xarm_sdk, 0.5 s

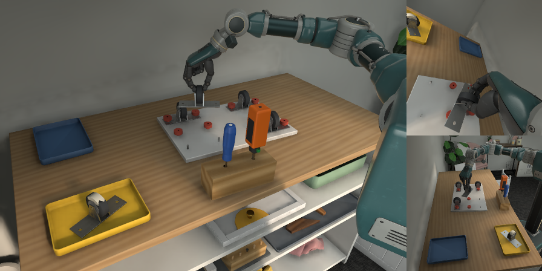R 627 -243 171, 0 -2 -100, 84 54 -1, 16, tips 15 31 124, 23 61 125, 6 62 125, -10 42 56, -22 42 51. Base. Camera 129 501 557, 46 -71 -54, -83 -55 3
arm.set_servo_cartesian([627.5, -242.9, 170.6, -179.5, 1.1, 122.7])
arm.set_gripper_position(140)
arm.move_thumb(15.0, 30.6, 124.0)
arm.move_index(23.4, 61.2, 125.4)
arm.move_middle(6.5, 61.7, 124.8)
arm.move_ring(-10.4, 41.9, 56.0)
arm.move_little(-22.1, 41.9, 50.8)
base.move(0.0, 0.0, 0.0)

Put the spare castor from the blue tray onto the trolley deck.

arm.set_servo_cartesian([583.2, -188.6, 126.4, -179.6, 0.2, 147.5])
arm.set_gripper_position(11)
arm.move_thumb(17.0, 48.1, 118.2)
arm.move_index(21.9, 51.0, 122.1)
arm.move_middle(5.5, 52.7, 120.6)
arm.move_ring(-10.6, 42.1, 55.8)
arm.move_little(-21.7, 41.9, 50.7)
